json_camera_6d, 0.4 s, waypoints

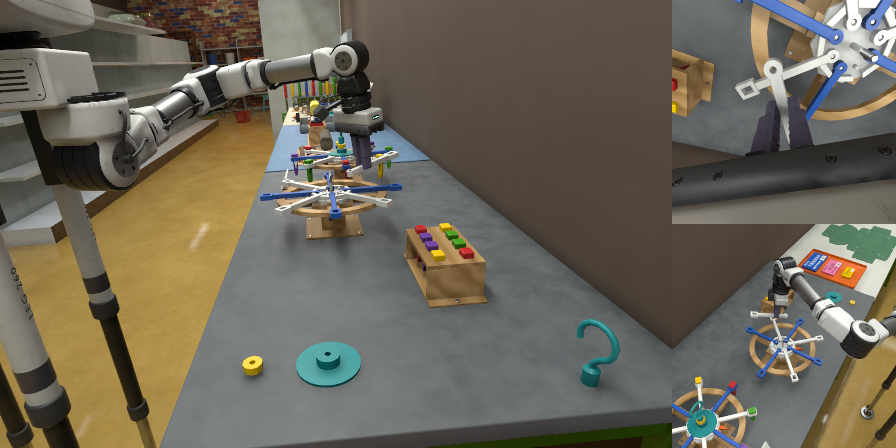R 63 -139 957, 15 89 42, -63 -24 74, 11. Base. Camera 402, -6 -93 -36
{"arm": {"position": [0.063, -0.139, 0.957], "rotation": [-0.759, 0.381, -0.528, -0.633, -0.240, 0.736], "gripper": 0.011}, "base": [0.000, 0.000, 0.000]}

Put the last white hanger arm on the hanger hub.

{"arm": {"position": [0.031, -0.177, 1.052], "rotation": [-0.656, 0.435, -0.616, -0.738, -0.200, 0.645], "gripper": 0.000}, "base": [0.000, 0.000, 0.000]}
